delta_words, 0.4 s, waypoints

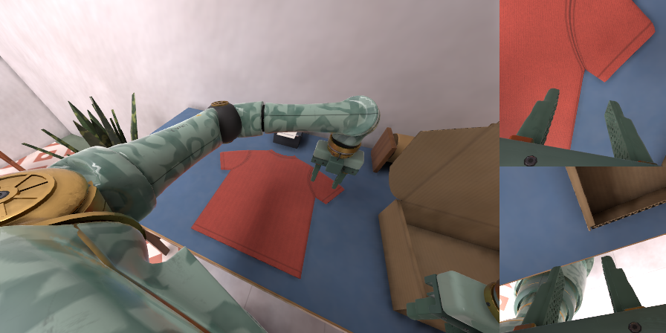R 293 361 7, 1 100 0, 88 -1 -48, 41. L 224 389 319, 0 100 0, 89 0 -45, 51. Base. Head 39 46. Camera 1297, 0 72 70, 100 0 0

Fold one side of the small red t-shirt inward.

R left 63 down 9 away 46 ccw 2 tipleft 1 open 1 L right 20 down 9 away 36 ccw 2 open 1 B500500500
